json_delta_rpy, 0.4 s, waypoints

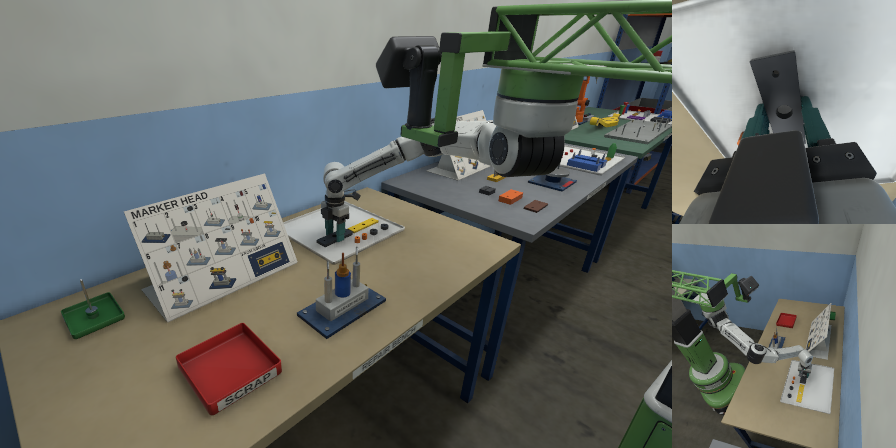R 921 46 819, 0 0 -100, 99 12 0, 46. Base. Camera -75 765 1484, 72 -52 -45, -59 -81 0

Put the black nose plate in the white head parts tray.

{"arm": {"position": {"x": 0.0, "y": 0.3, "z": -0.6}, "rotation": {"roll": 0.1, "pitch": -0.2, "yaw": 0.0}, "grip": 0.61}, "base": {"forward": -0.1, "left": 0.0, "turn_left": 0.0}}
